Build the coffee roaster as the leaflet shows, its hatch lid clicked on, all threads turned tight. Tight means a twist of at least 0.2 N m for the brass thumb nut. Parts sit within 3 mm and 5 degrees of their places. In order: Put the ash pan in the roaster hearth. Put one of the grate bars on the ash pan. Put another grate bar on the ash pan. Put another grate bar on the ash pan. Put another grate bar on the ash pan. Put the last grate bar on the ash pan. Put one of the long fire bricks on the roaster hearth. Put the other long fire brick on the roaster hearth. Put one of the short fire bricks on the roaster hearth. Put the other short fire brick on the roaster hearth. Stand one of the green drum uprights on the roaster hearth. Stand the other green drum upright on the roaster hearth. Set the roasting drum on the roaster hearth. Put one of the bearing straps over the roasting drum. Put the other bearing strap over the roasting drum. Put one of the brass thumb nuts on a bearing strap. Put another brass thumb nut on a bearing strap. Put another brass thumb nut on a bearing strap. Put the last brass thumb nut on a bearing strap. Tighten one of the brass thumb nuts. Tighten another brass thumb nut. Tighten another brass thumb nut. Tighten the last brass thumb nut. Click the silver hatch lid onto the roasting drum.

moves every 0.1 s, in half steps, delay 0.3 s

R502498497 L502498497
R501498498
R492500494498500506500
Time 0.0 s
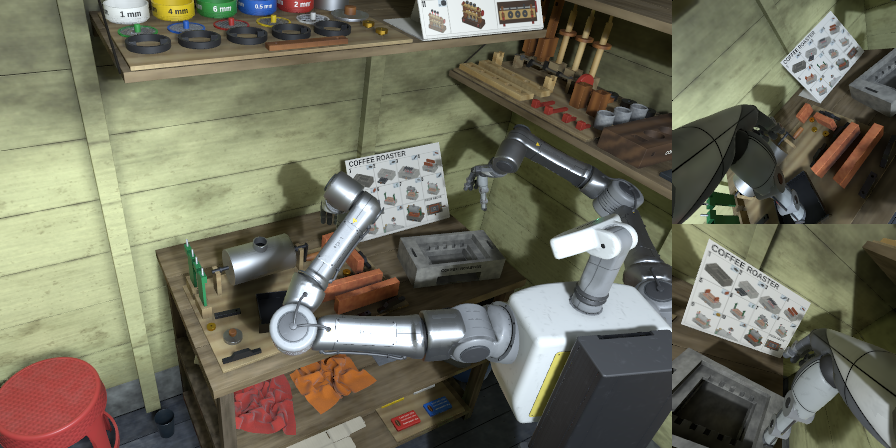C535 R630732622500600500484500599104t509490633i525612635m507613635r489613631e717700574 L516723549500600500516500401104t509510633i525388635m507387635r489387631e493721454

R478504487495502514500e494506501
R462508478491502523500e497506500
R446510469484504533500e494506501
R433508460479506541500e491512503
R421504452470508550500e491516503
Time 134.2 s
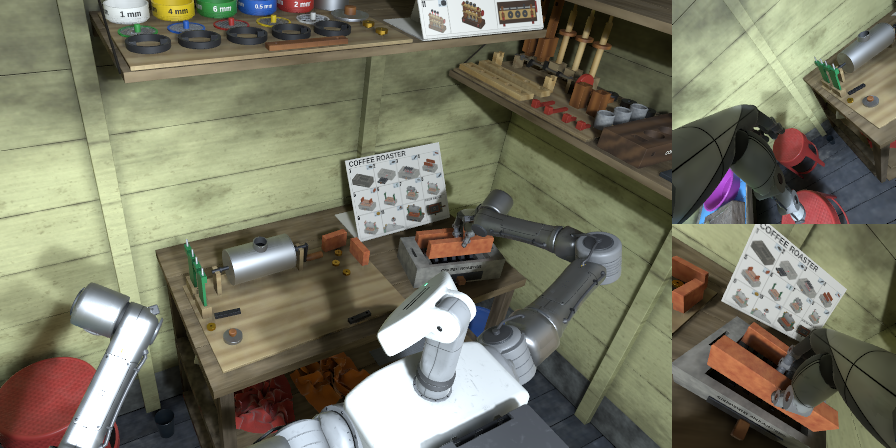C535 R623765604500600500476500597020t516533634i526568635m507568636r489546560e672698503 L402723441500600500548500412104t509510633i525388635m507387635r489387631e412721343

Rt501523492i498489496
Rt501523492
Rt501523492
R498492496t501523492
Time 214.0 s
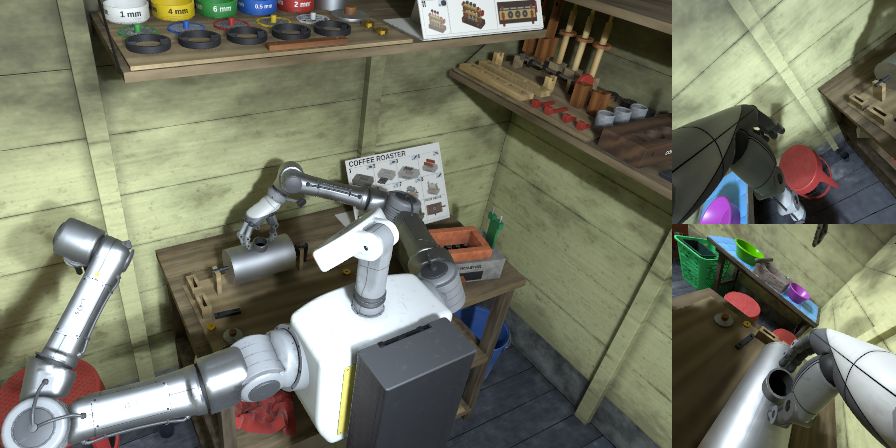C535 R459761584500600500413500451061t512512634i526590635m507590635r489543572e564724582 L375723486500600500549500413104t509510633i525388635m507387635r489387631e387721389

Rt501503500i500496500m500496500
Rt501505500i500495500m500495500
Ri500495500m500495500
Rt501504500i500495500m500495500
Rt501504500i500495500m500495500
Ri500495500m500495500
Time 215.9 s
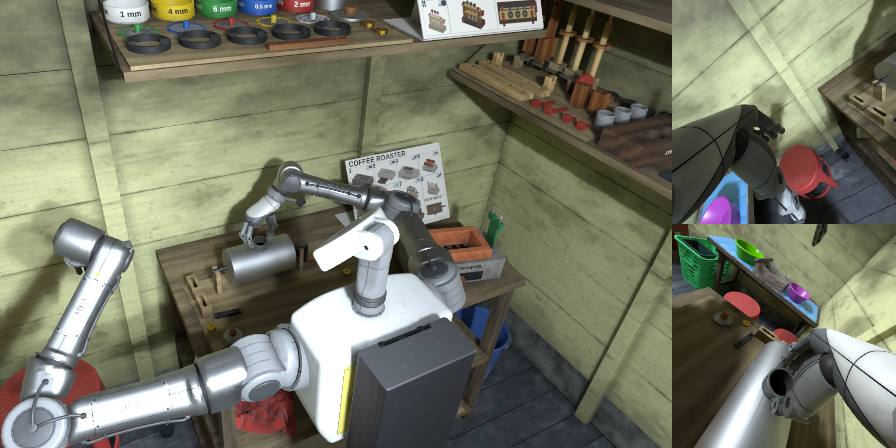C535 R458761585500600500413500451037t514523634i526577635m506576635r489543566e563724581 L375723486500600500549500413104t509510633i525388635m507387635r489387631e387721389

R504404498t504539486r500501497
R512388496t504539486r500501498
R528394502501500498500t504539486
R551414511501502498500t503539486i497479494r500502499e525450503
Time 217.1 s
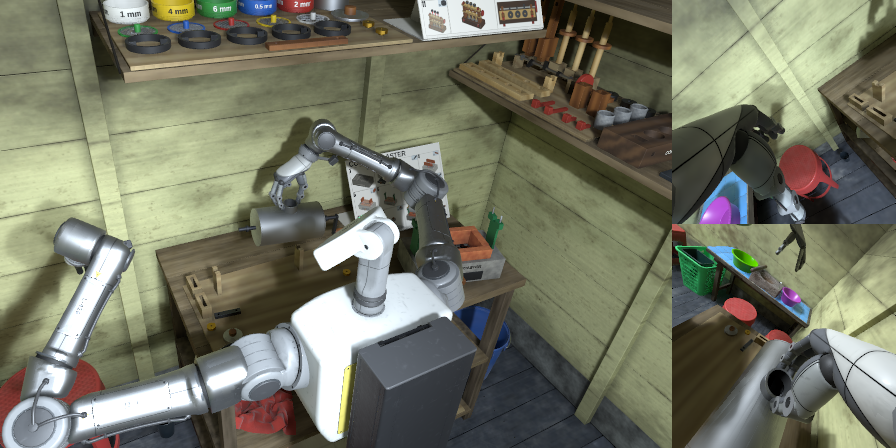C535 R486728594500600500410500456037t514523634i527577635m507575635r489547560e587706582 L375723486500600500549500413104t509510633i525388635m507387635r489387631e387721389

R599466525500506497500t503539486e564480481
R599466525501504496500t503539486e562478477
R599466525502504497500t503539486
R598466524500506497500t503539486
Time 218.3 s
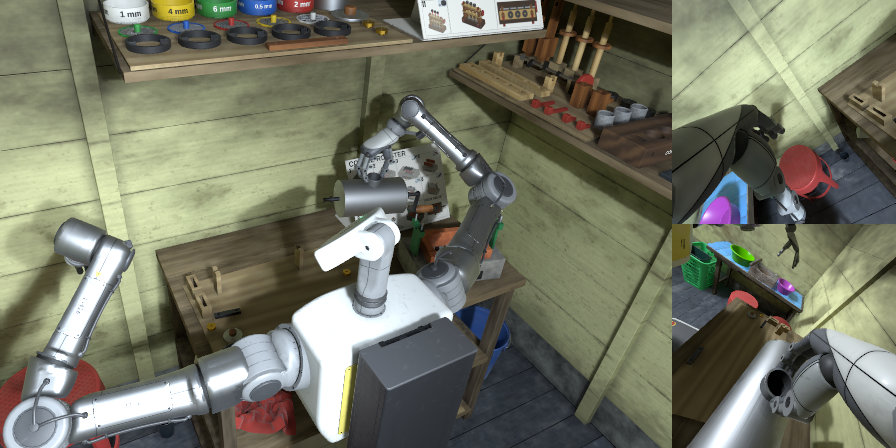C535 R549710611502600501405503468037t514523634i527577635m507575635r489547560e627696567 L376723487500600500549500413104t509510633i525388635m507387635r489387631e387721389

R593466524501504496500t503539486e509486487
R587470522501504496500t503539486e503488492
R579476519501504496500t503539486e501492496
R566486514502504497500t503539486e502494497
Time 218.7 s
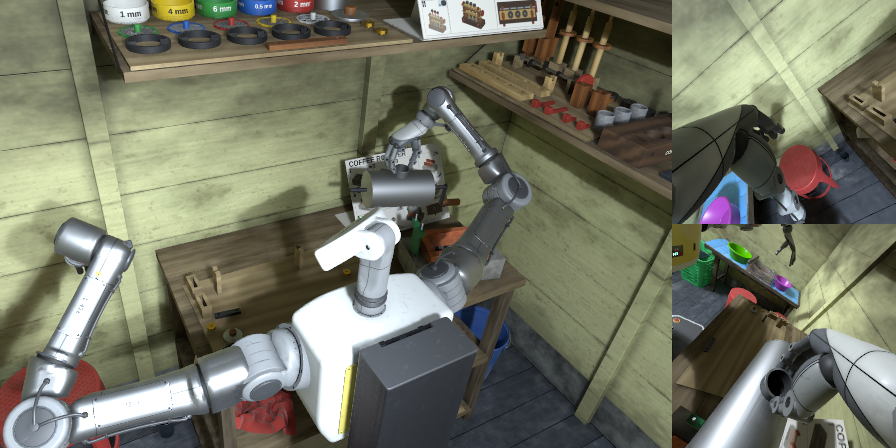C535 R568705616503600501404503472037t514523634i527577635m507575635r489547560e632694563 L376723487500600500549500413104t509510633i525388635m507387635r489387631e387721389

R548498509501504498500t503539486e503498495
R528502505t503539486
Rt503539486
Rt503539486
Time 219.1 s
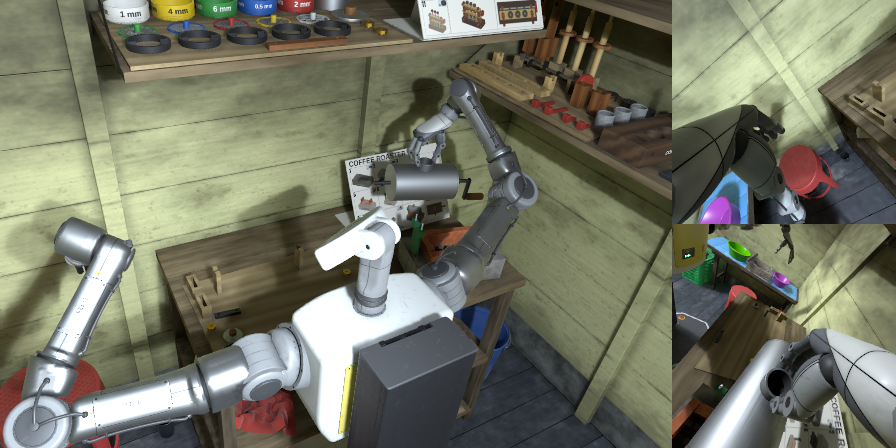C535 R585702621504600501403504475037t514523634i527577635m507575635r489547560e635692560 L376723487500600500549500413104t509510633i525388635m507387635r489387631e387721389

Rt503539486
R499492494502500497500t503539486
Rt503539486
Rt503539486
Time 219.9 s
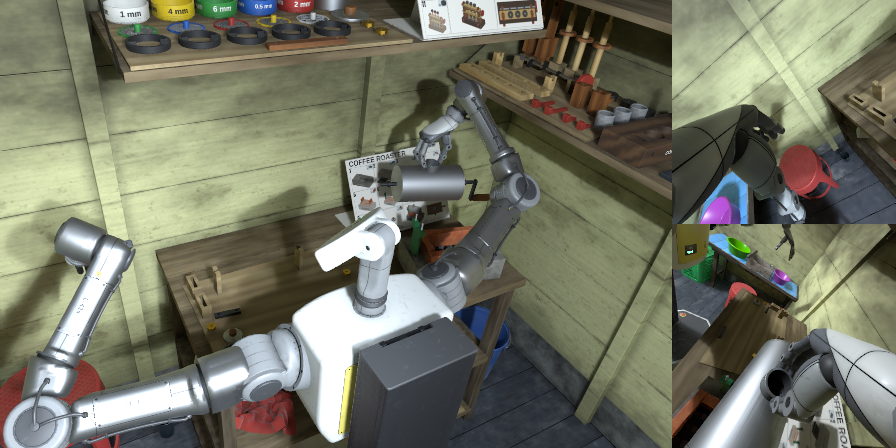C535 R589703623505600501403505476037t514523634i527577635m507575635r489547560e635692560 L376723487500600500549500413104t509510633i525388635m507387635r489387631e387721389

Rt503539486
Rt503539486
R499492494t503539486
Rt503539486
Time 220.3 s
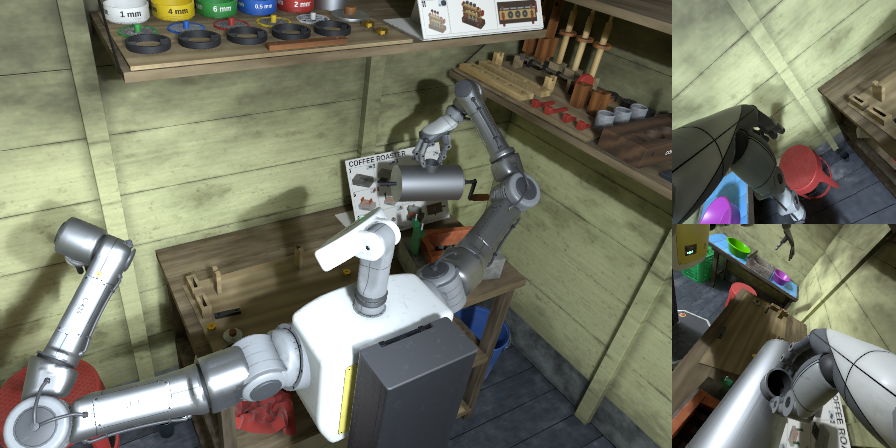C535 R588703622505600502403505476037t514523634i527577635m507575635r489547560e635692560 L376723487500600500549500413104t509510633i525388635m507387635r489387631e387721389

Rt503539486 B497498500
Rt503539486 B487492500
Rt503539486 B474484500
Rt503539486 B463477500
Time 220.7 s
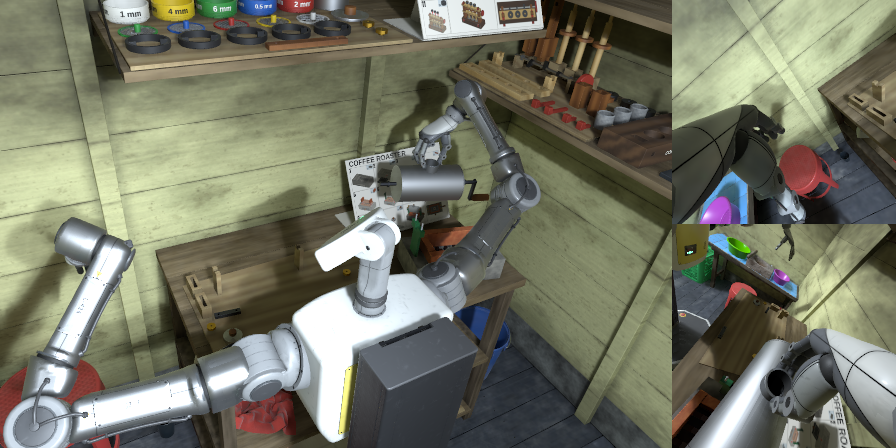C535 R588703622505600501403505476037t514523634i527577635m507575635r489547560e636692559 L376723487500600500549500413104t509510633i525388635m507387635r489387631e387721389

Rt503539486 B456473500
Rt503539486 B453471500
Rt503539486 B455472500
Rt503539486 B462476500
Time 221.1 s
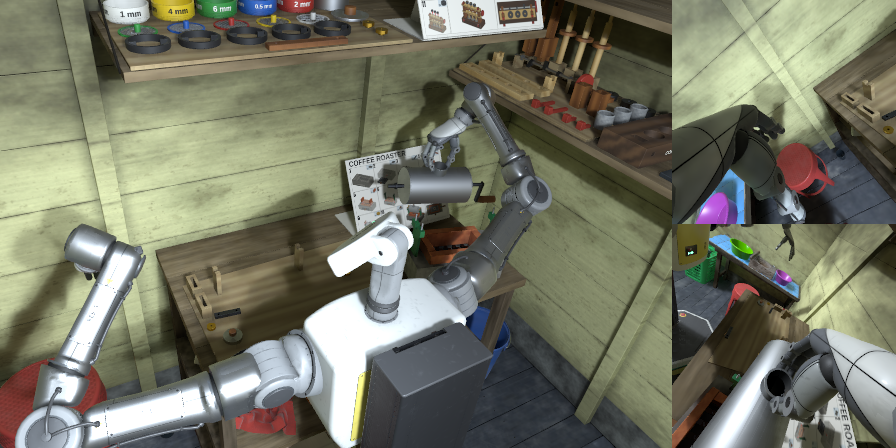C535 R601703615505600502403505476037t514523634i527577635m507575635r489547560e652692550 L388723479500600500549500413104t509510633i525388635m507387635r489387631e402721381

Rt503539486 B472482500
Rt503539486 B485491500
R491490496500500497500t503539486
R490490498t503539486
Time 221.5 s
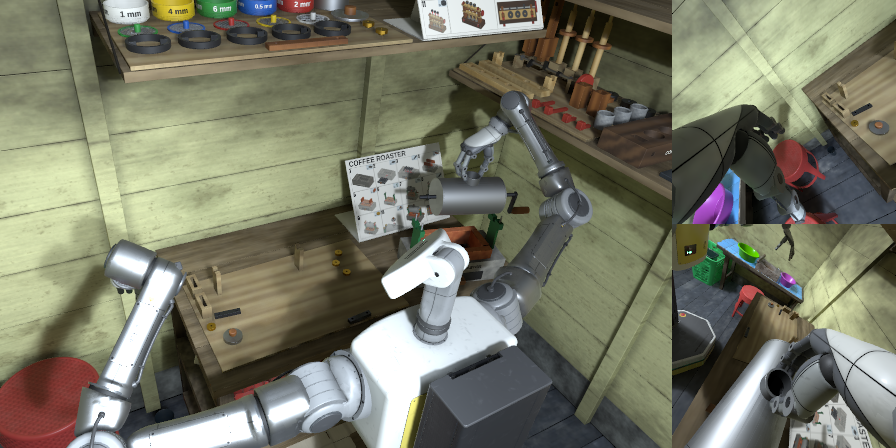C535 R620703605504600502403505476037t514523634i527577635m507575635r489547560e665692543 L407723470500600500549500413104t509510633i525388635m507387635r489387631e417721373

Rt503539486
Rt503539486
Rt503539486
Rt503539486
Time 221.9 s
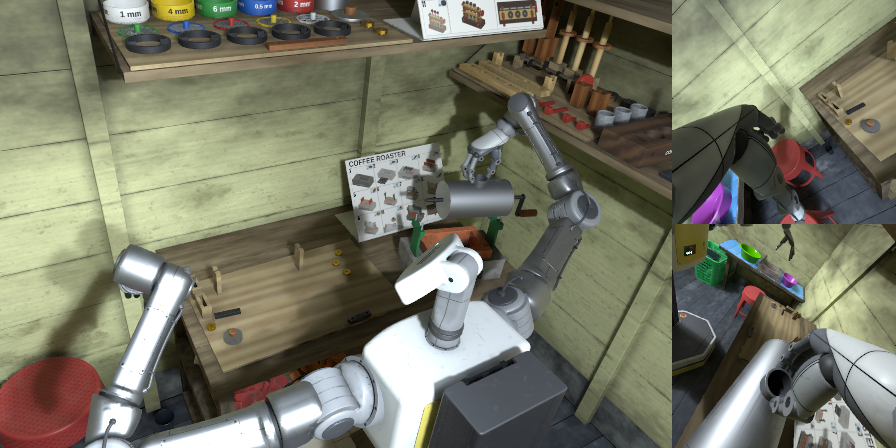C535 R621703604505600501403505476037t514523634i527577635m507575635r489547560e669692541 L409724468500600500549499413104t509510633i525388635m507387635r489387631e420721371

R499490494t503539486
Rt503539486
Rt503539486
Rt503539486
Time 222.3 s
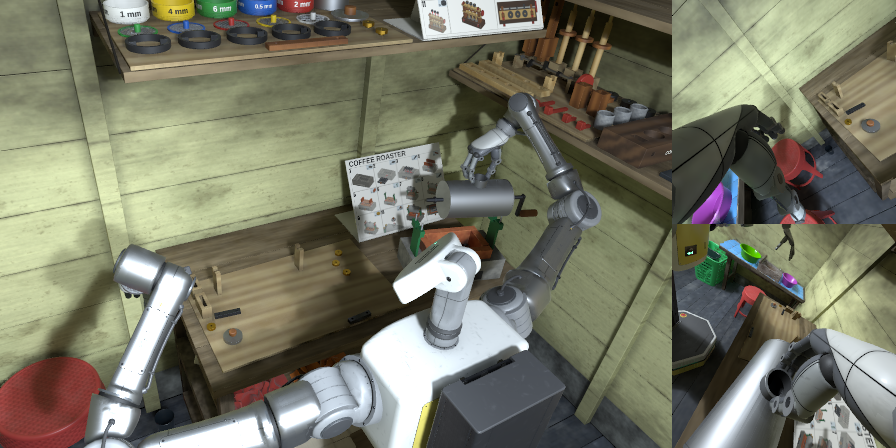C535 R623703603505600501403505476037t514523634i527577635m507575635r489547560e669692541 L410723468500600500549500413104t509510633i525388635m507387635r489387631e421721371

R502498494t503539486
R501514491t503539486
R501540491t503539486i496478494
R501564491t503539486
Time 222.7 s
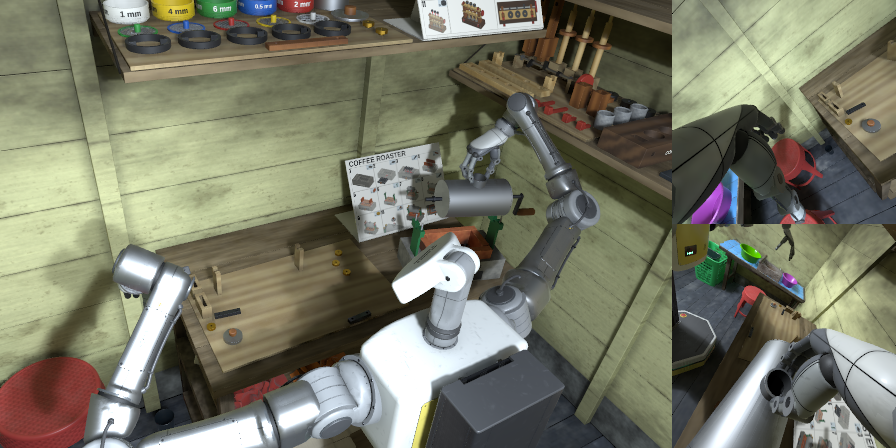C535 R622703604505600501403505476037t514523634i527577635m507575635r489547560e669692541 L409723468500600500549500413104t509510633i525388635m507387635r489387631e421721371

R499576502t504539486
R497572518t503539486
R489550536t503539486
R484518555501502498500t503539486
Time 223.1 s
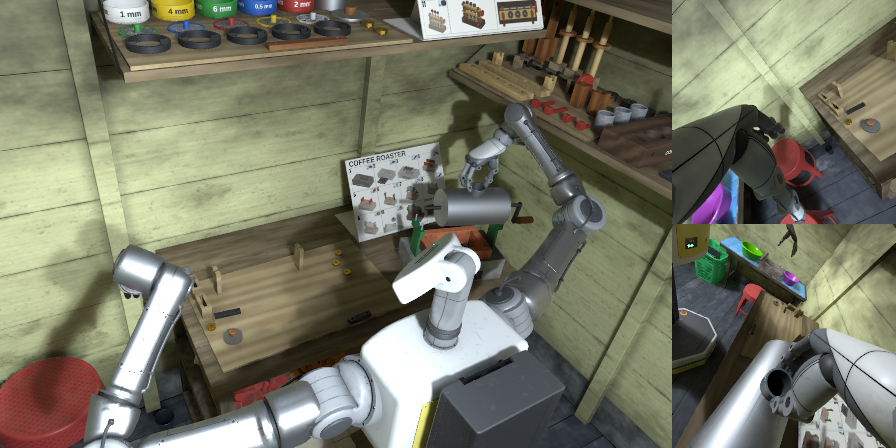C535 R623716603505600501403505476037t514523634i525578636m507575635r489547560e675696537 L410723468500600500549500413104t509510633i525388635m507387635r489387631e421721371

R483494556t503539486
R486486544t503539486
R490486525t503538486
R494486508t503539486
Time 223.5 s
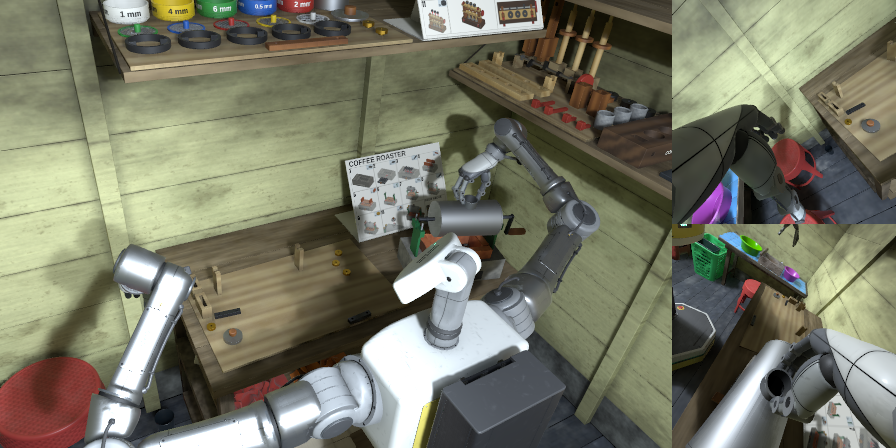C535 R621726613505600500403505477037t514524634i525578636m507575635r489547560e666701545 L410723468500600500549500413104t509510633i525388635m507387635r489387631e421721371

Rt503539486m500484494
Rt503539486
Rt503539486
R501492496501498498500t503539486
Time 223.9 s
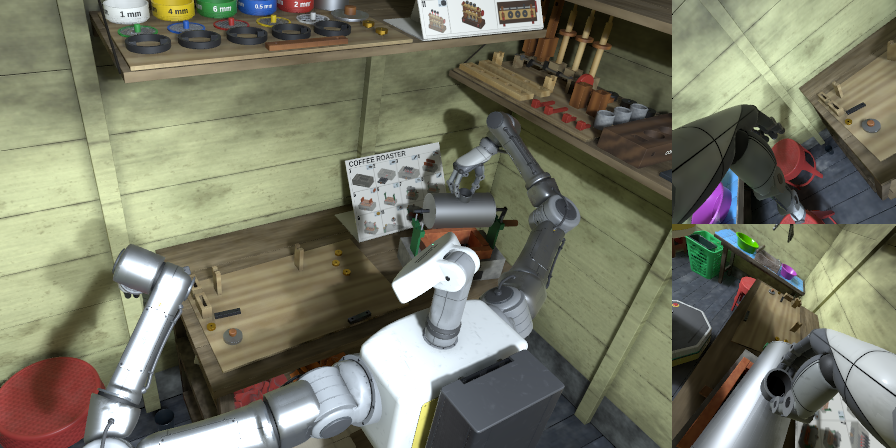C535 R619726619505600501403505477037t514523634i525577636m507575635r489547560e662701548 L410723468500600500549500413104t509510633i525388635m507387635r489387631e421721371

R500496493t503539486e497496500
R500500490501496498500t503539486e499494502
R501500488501496498500t503539486
R500498490501496498500t503539486
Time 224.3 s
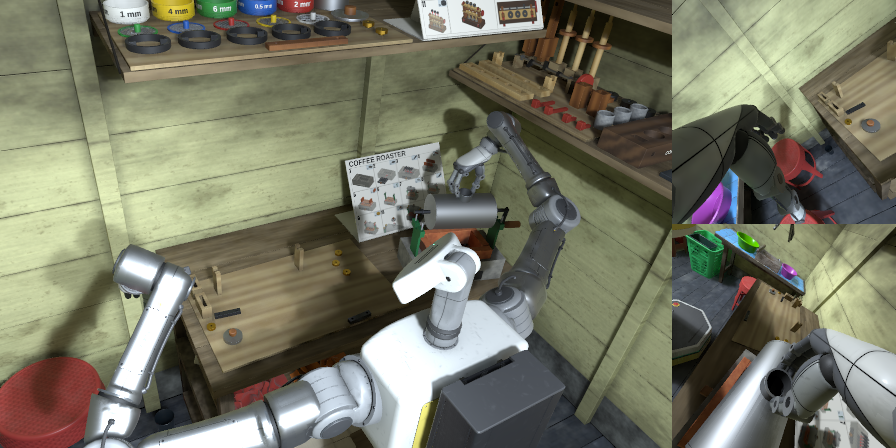C535 R619726618505600501403505476037t514523634i525577636m507575635r489547560e662701548 L410723468500600500549500413104t509510633i525388635m507387635r489387631e421721371

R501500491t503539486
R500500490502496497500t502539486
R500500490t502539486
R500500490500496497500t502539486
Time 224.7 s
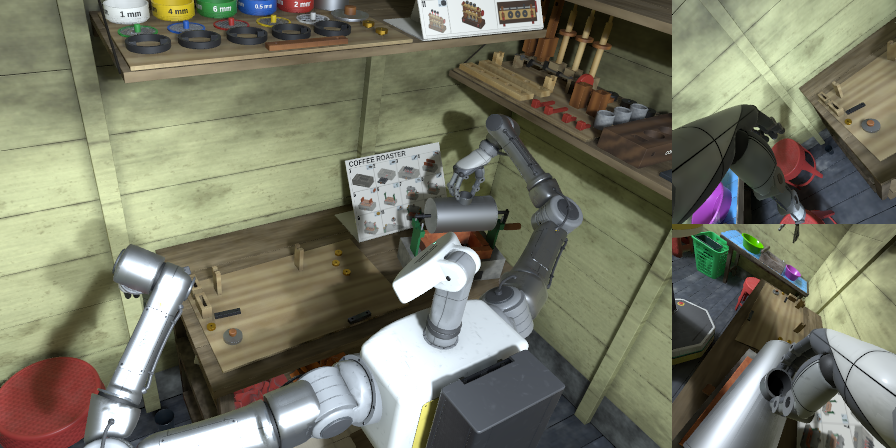C535 R619728617506600501404506473037t514523634i525578636m507575635r489547560e663701547 L410723468500600500549500413104t509510633i525388635m507387635r489387631e421721371

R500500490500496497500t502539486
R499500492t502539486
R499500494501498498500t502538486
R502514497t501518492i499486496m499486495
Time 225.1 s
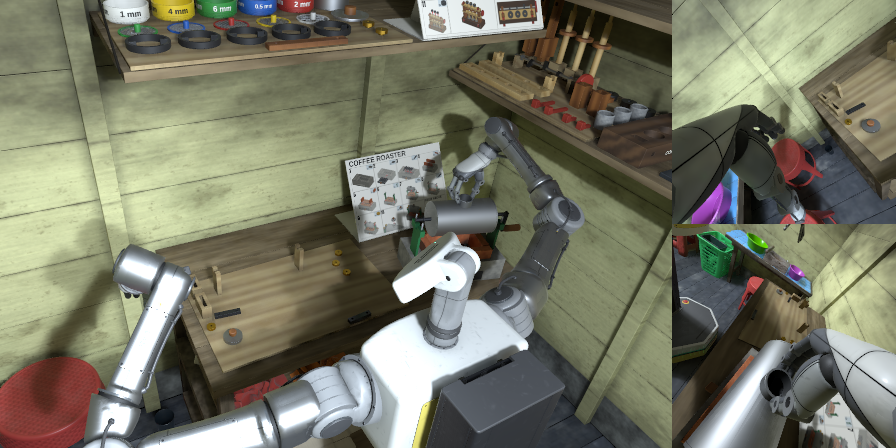C535 R620730616507600501405507471037t514523634i525578636m507575635r489547560e664702547 L410723468500600500549500413104t509510633i525388635m507387635r489387631e421721371

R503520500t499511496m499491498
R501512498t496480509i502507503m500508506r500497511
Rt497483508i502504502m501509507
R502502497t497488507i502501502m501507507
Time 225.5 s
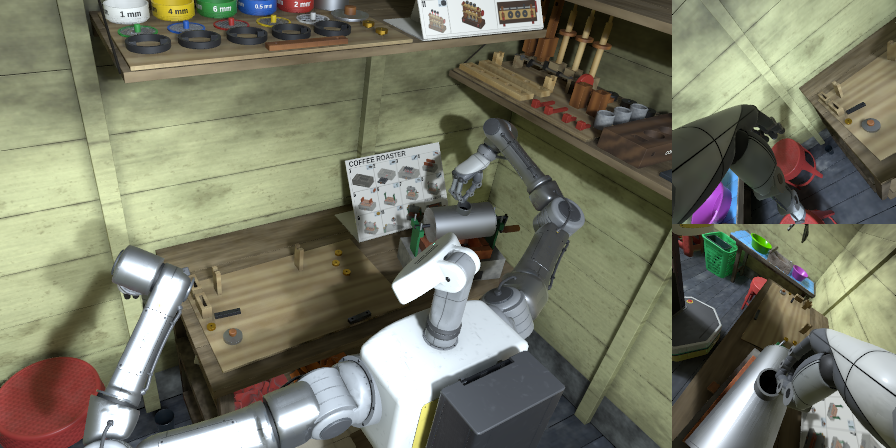C535 R619732615508600502405508470000t520553625i524562633m506557629r489547560e665703547 L409723467500600500549500413104t509510633i525388635m507387635r489387631e421721371

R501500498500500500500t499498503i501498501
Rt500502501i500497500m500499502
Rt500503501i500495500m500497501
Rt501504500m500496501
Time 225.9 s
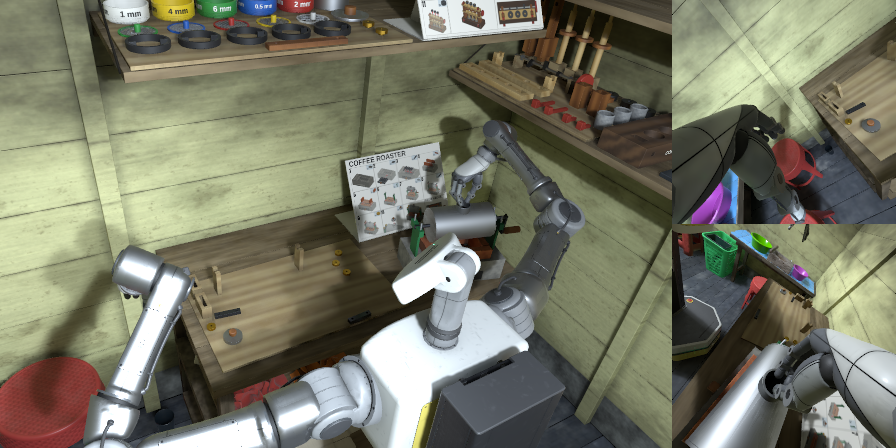C535 R619732615508600502405508470005t517541633i526564635m507559634r489544571e665703547 L409723467500600500549500413104t509510633i525388635m507387635r489387631e421721371

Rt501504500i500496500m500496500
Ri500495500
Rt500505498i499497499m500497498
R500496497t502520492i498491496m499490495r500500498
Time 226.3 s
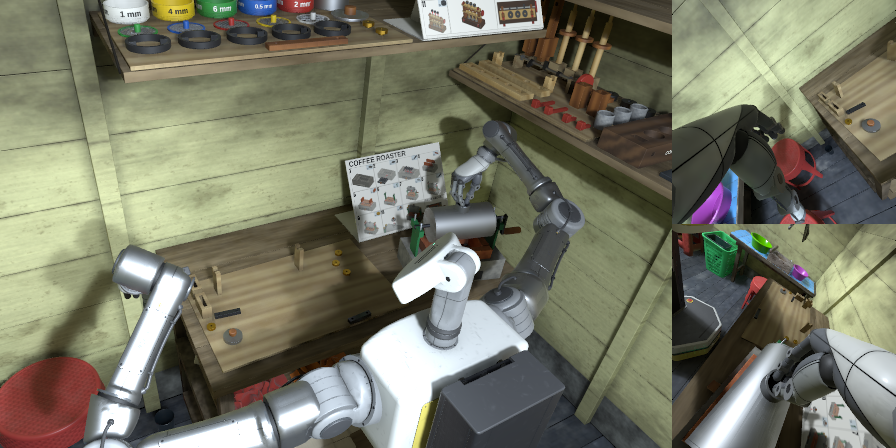C535 R619733615508600502405508470000t517544634i526560635m507556635r489544571e665703547 L409723468500600500549500413104t509510633i525388635m507387635r489387631e421721371

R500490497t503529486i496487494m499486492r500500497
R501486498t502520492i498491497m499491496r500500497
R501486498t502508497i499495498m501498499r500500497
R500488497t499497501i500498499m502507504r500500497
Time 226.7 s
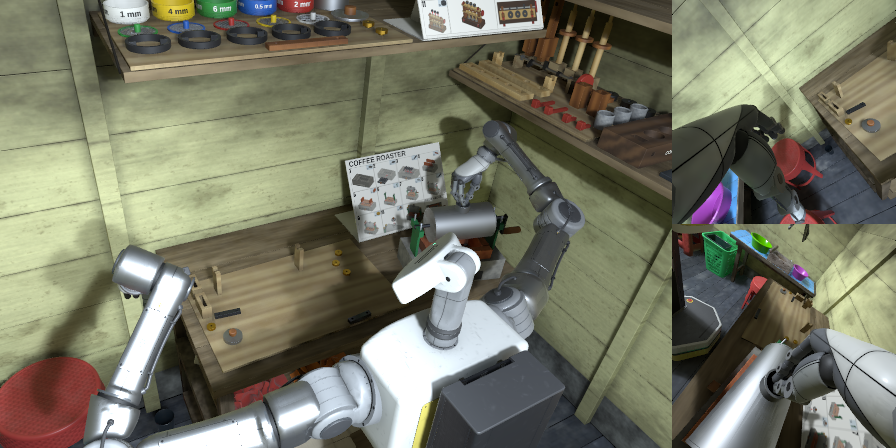C535 R619732615508600502405508470000t518548633i526557635m506553634r489544570e665703547 L409723468500600500549500413104t509510633i525388635m507387635r489387631e421721371

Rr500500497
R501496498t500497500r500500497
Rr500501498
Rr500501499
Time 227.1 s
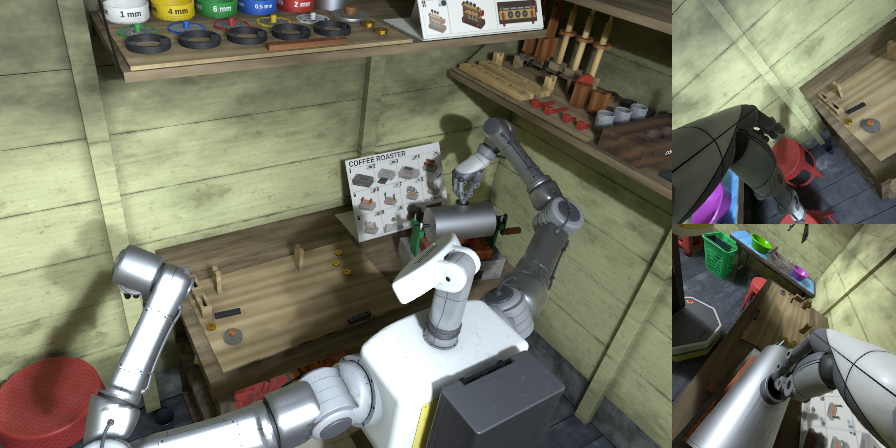C535 R619730615508600502405508470000t519550633i526560636m506548632r489544566e664702547 L409723468500600500549500413104t509510633i525388635m507387635r489387631e421721371

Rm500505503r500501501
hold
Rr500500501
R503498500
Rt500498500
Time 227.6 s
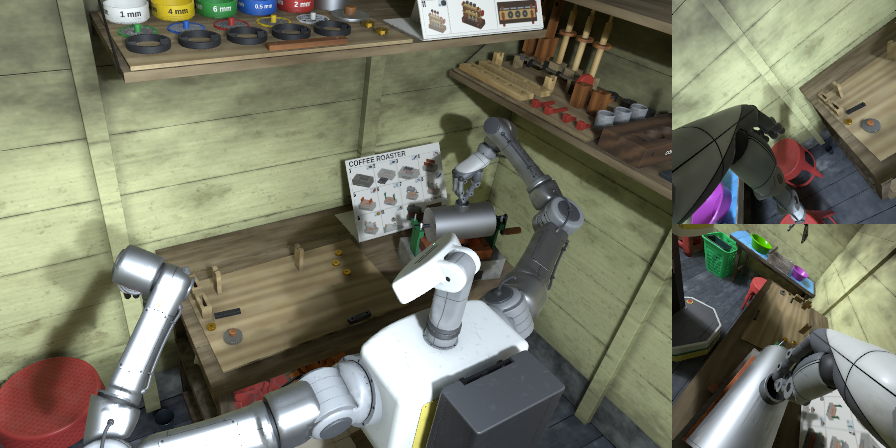C535 R619730615508600502405508470000t519549632i526560636m506548632r489545565e664702547 L409723468500600500549500413104t509510633i525388635m507387635r489387631e421721371

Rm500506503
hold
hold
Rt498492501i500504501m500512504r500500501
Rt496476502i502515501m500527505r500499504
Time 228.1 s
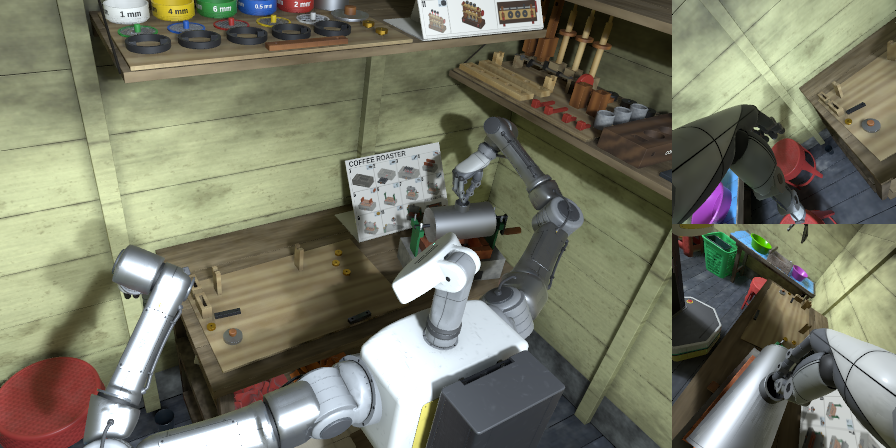C535 R619730616508600502405508470000t518549632i526559636m506549632r489545565e664702547 L409723468500600500549500413104t509510633i525388635m507387635r489387631e421721371

Rt494466501i503526501m500538504r500499505
Rt495469500i500526500m500526500r500499505
Rt497482499i498517499m500517498
Rt499493500m500506498
hold
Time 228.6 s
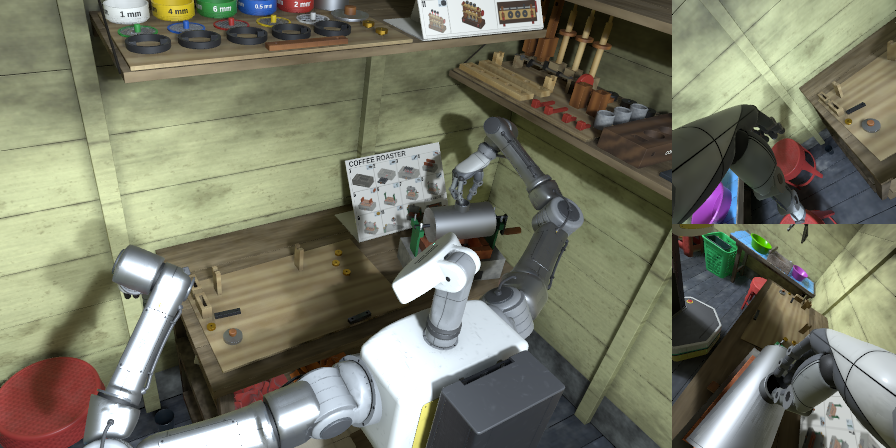C535 R619730616508600502405508470040t514523634i528578637m506580638r489544569e664702547 L409723468500600500549500413104t509510633i525388635m507387635r489387631e421721371

hold
R500498497499506502500m501500500
R498498499499512504500
R498500499499512504500t500501501i500499500m501499500
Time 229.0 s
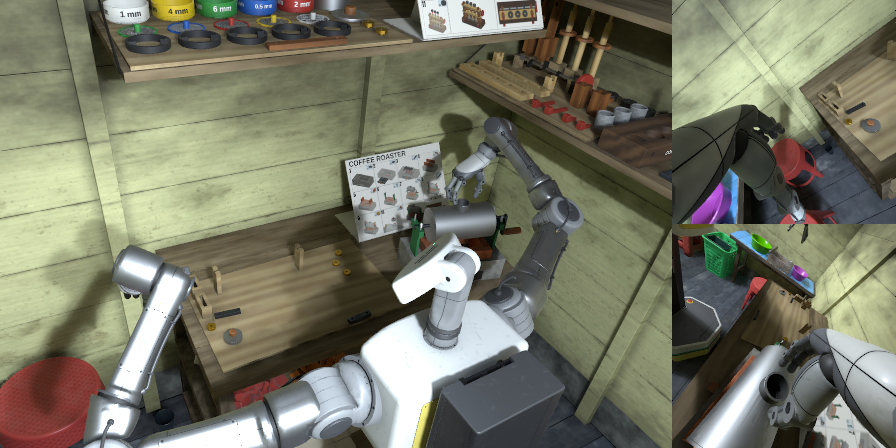C535 R619730616508600502405508470062t512511633i526590636m506590635r489544571e664702547 L409723468500600500549500413104t509510633i525388635m507387635r489387631e421721371

R498502499499510504500
R498508499500508503500
R501514498
R501518498
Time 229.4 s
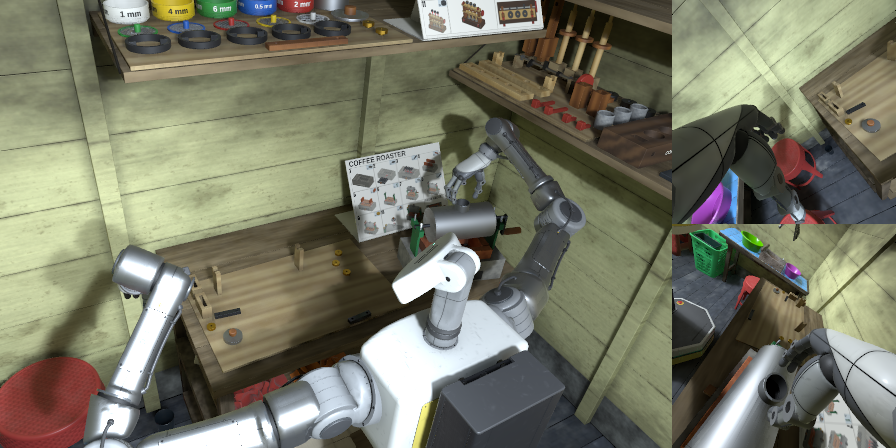C535 R619730616506600501403506477062t512512634i526589636m507590635r489544571e666702546 L410723468500600500549500413104t509510633i525388635m507387635r489387631e421721371

R501520498
R500516497
R501508496
R502504497
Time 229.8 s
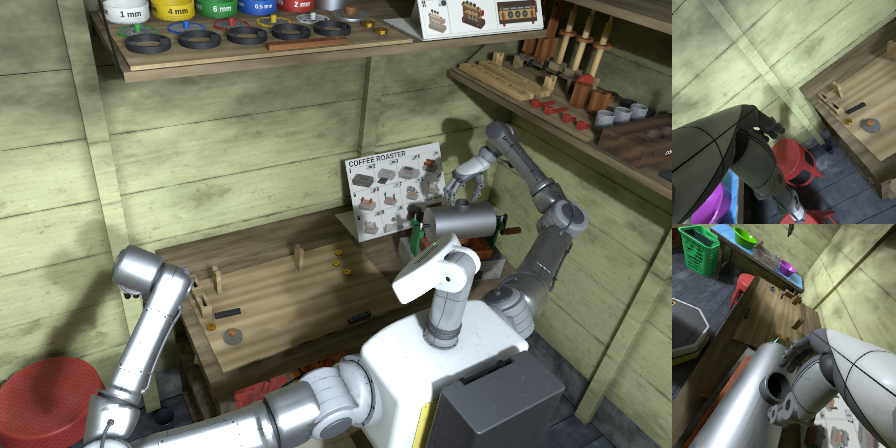C535 R619733616505600501402505479061t512512634i526589636m507589635r489544571e667703545 L409723468500600500549500413104t509510633i525388635m507387635r489387631e421721371

hold
hold
R500498497
Rm500499500
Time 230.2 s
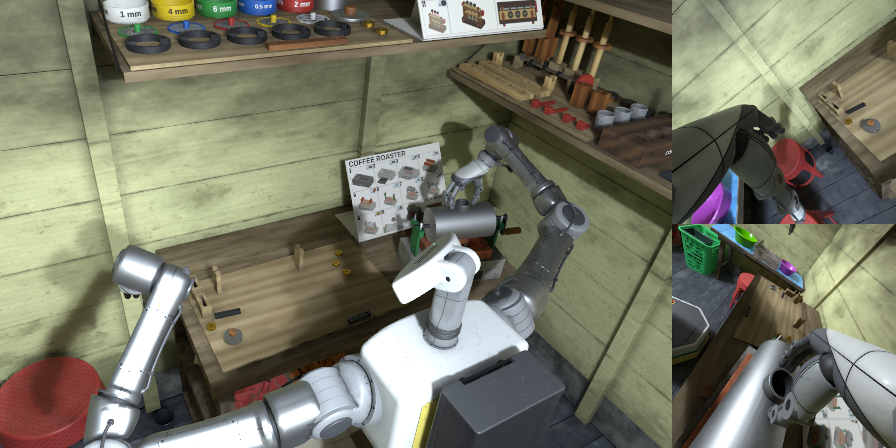C535 R619736616505600501402505479061t512512634i526589636m507589635r489544571e668704545 L409723468500600500549500413104t509510633i525388635m507387635r489387631e421721371

Rt501504500i500496500m500495500
hold
Ri500495500m500495500
Rt501504500i500495500m500495500
Rt501504500i500494500m500495500
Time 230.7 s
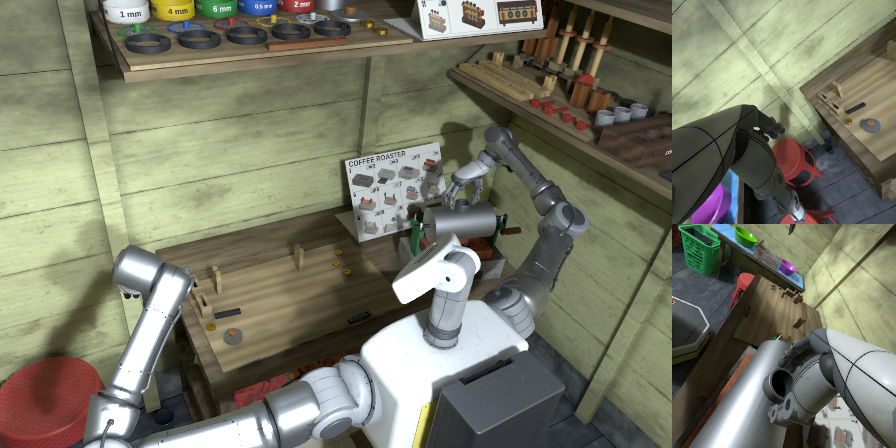C535 R619736616505600501402505479055t513515634i526586636m507585635r489544571e668704545 L409723468500600500549500413104t509510633i525388635m507387635r489387631e421721371

Rt501504500i500494500m500495500
Rt501504500i500494500m500495500
Rt501505500i500494500m500495500
Rt500503499i500497499m500498499
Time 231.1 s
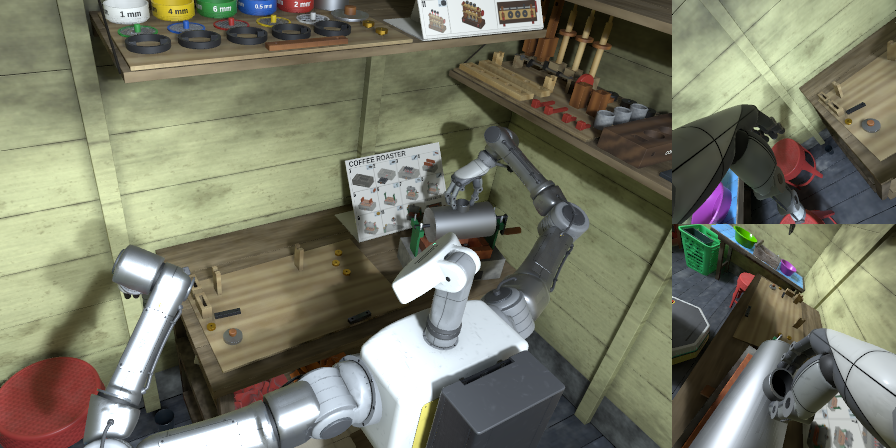C535 R619736616505600501402505479044t513519634i526580636m507580635r489544571e668704545 L409723468500600500549500413104t509510633i525388635m507387635r489387631e421721371

Rt501519496i499491498m500492497r500500498
Rt503533490i498484495m499486494r500500497
Rt504540486i498480494m499482493r500500497
R500494497501500498500t504538487r500500497
R498490496502500494500t504539487i497478494m499481493r500500497
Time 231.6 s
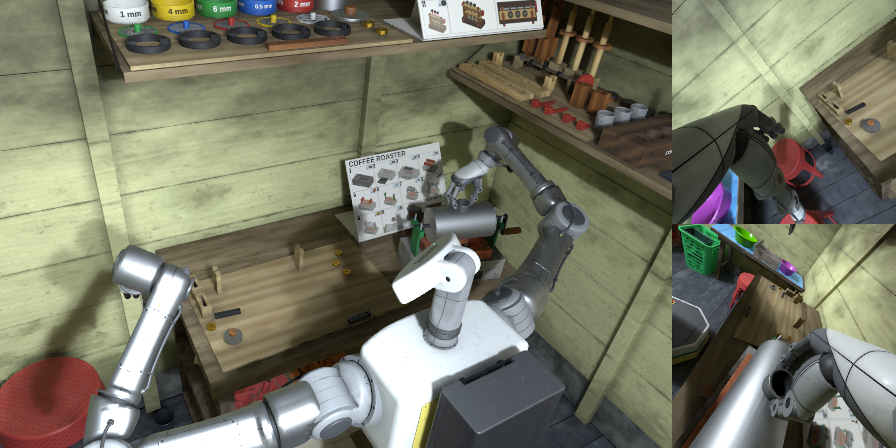C535 R619736616505600501402505479039t514522634i526577636m507577635r489544570e668704545 L409723468500600500549500413104t509510633i525388635m507387635r489387631e421721371

R498486496501500491500t504538487r500500497
R498482496503500492500t504539486r500500497
R497482498503500495500t504540486i497479494m500482494r500501497
R497484498502498497500t504540486r500501497
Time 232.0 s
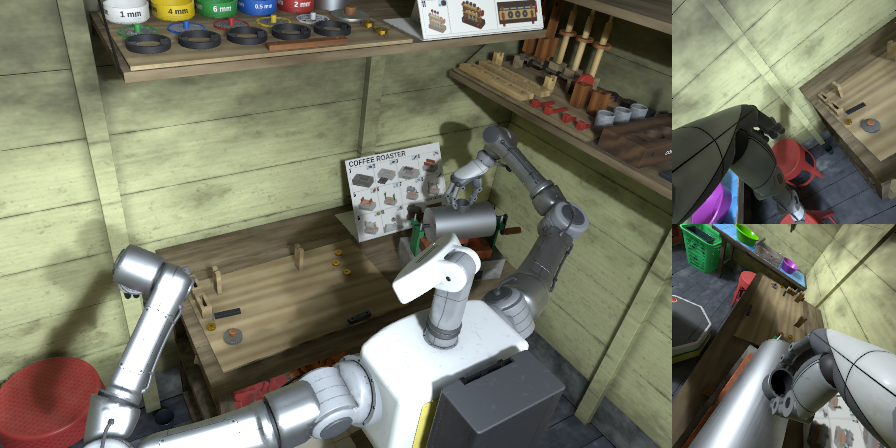C535 R619736616508600501403509479038t514522634i526576635m506576635r489544566e667704545 L410723468500600500549500413104t509510633i525388635m507387635r489387631e421721371

R497488498t504540486r500501497
R498492499501498498500t504540486r500501498
R498486499t504540486r500501498
R500484497t504540486r500501499
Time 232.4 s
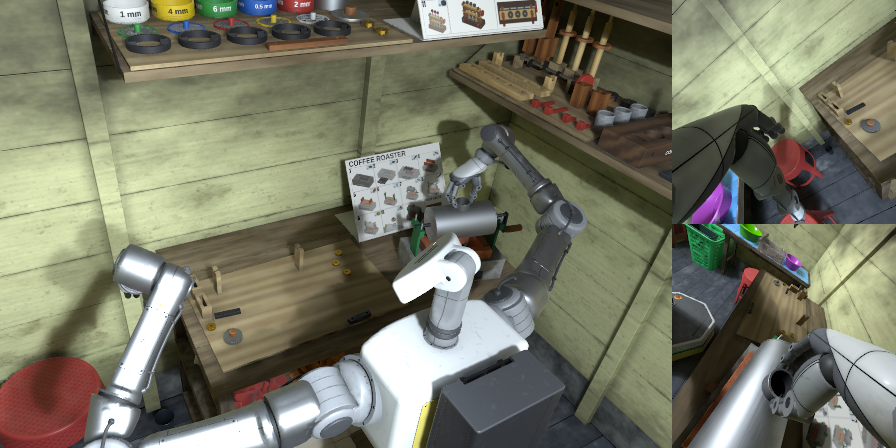C535 R618734616510599502403511478038t514522634i526576636m507576635r489545562e666704546 L410723468500600500549500413104t509510633i525388635m507387635r489387631e421721371

Rt504540486r500501499
Rt504540486
Rt504540486
Rt504540486
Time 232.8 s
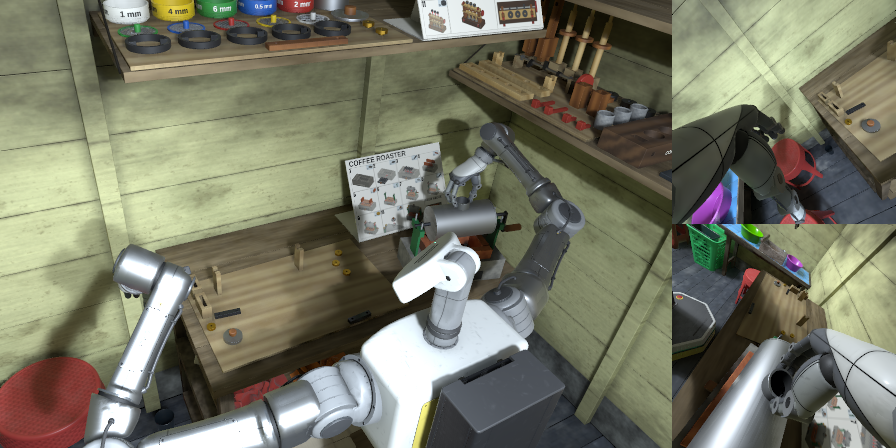C535 R618734617510599503403511477038t514522634i526576636m507576635r489546560e665704547 L410723468500600500549500413104t509510633i525388635m507387635r489387631e421721371

Rt504540486
R497490493t504540486
Rt504540486
Rt504540486
Rt504540486
Rt504540486
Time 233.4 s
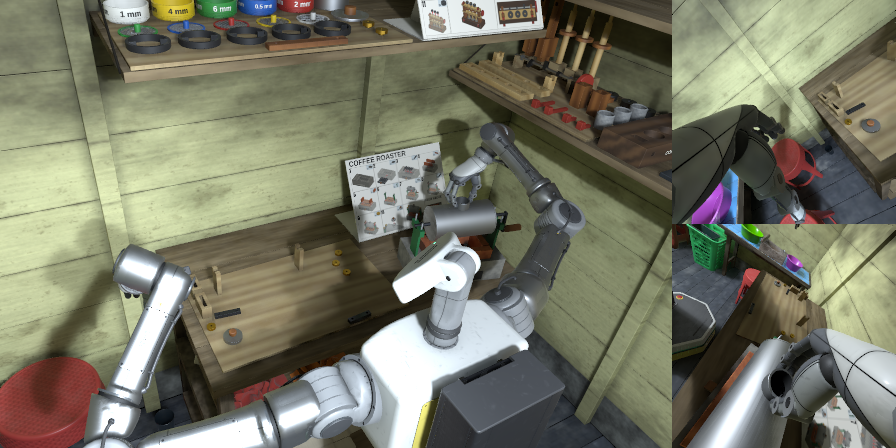C535 R618734617510599503403511477038t514522634i526576636m507576635r489546560e665704546 L410723468500600500549500413104t509510633i525388635m507387635r489387631e421721371

R500490497t503540486
R498492499500498497500t503540486
R498494499501496498500t503540486
R500494497500498500500t503540486
R501494496500500500500t503540486
Rt503540486
Rt503540486
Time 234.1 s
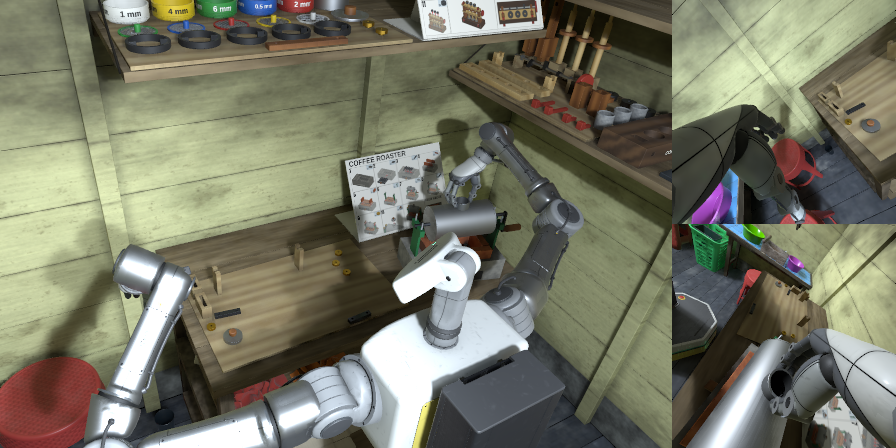C535 R618734617510599503404511475038t514522634i526576636m507576635r489546560e664704547 L410723468500600500549500413104t509510633i525388635m507387635r489387631e421721371

Rt503539486
Rt503540485
Rt503540485
R501494496500500500500t503540485
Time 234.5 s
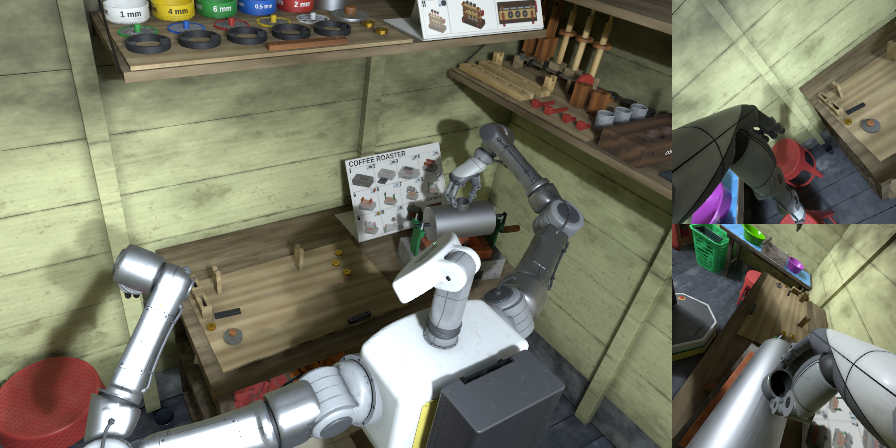C535 R618735617510600502404510475038t514522634i526576636m507576635r489546560e665704547 L410723468500600500549500413104t509510633i525388635m507387635r489387631e421721371

R502496497500500503500t503539486
R502498497500500503500t503539486
R503498495500502503500t503539486
R503498495499502504500t503539486
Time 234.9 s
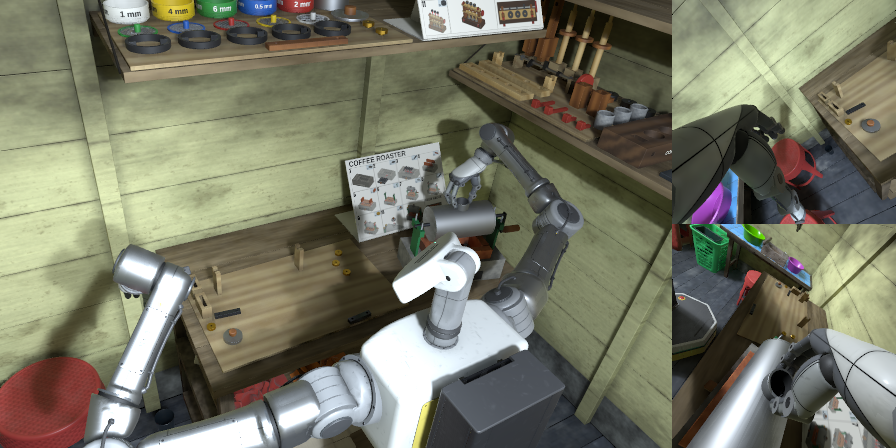C535 R618735617509600502404509475038t514523634i526576636m507576635r489546560e665704547 L410723468500600500549500413104t509510633i525388635m507387635r489387631e421721371

R502496497t503539486
R501498496t503539486
R499498494t503539486
R498498496t503539485
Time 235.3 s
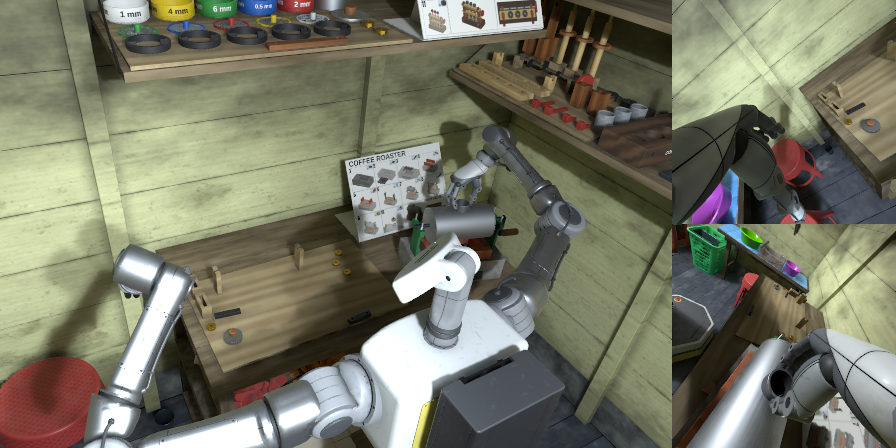C535 R619737617505600501403505476038t514522634i526576636m507576635r489546560e666705546 L410723468500600500549500413104t509510633i525388635m507387635r489387631e421721371

R500500497t503539485
Rt503539485
Rt503539486
Rt503539486
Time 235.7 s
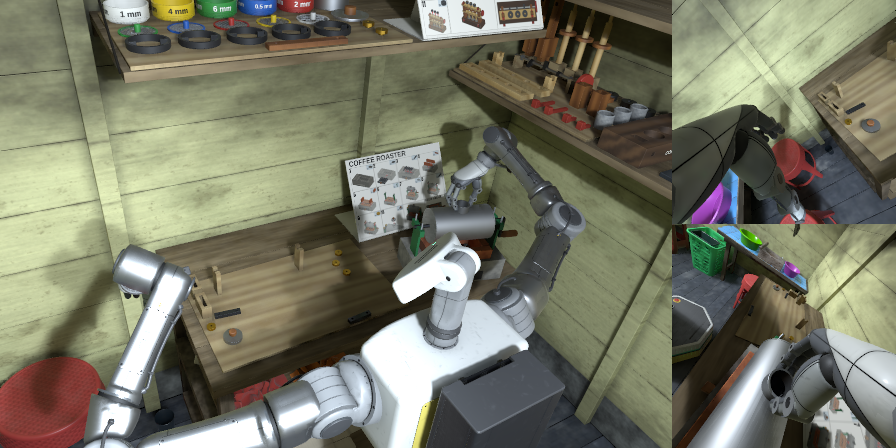C535 R619737617505600501403505476038t514522634i526576636m507576635r489546560e666706546 L410723468500600500549500413104t509510633i525388635m507387635r489387631e421721371

Rt503539486
R500504497500500500500t501525494i498487497m500489497
Rt500504500i500498500m500498500
R501502498t500499500i500501500m500501500
R501500498
Rt500501500i500501500m500501500
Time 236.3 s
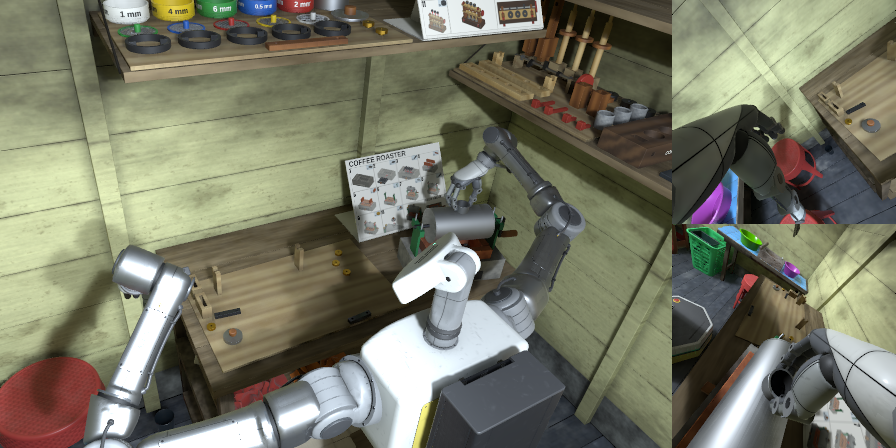C535 R619738617504600501403505476038t514522634i526576636m507576635r489546560e666706546 L409723468500600500549500413104t509510633i525388635m507387635r489387631e421721371

R501496498t500500499i500501500m500501500
Rt500497499i500505500m500504500
R501494496t499495500i499508500m500509500r500498504
R501486496t499494500i499508500m500509500r500499506
